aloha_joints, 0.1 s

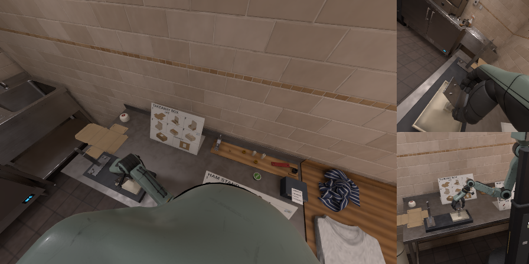R joints -74 8 108 12 -79 -18, 168 527 141, 0 2 -100, -6 100 2, 50, tips 20 20 149, 31 89 150, 8 89 150, -13 52 67. Torso joints 791. Base. Head 24 53. Camera 98 31 913, 55 24 -80, 41 -91 0
[-1.295, 0.131, 1.880, 0.204, -1.373, -0.308, 0.44, 0.020, 0.020, 0.149, 0.031, 0.089, 0.150, 0.008, 0.089, 0.150, -0.013, 0.052, 0.067, 0.791, 0.000, 0.000, 0.000, 0.418, 0.925]

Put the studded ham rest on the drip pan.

[-1.295, 0.129, 1.872, 0.203, -1.364, -0.310, 0.31, 0.020, 0.044, 0.144, 0.029, 0.077, 0.148, 0.007, 0.078, 0.147, -0.013, 0.052, 0.067, 0.791, 0.000, 0.000, 0.000, 0.418, 0.925]
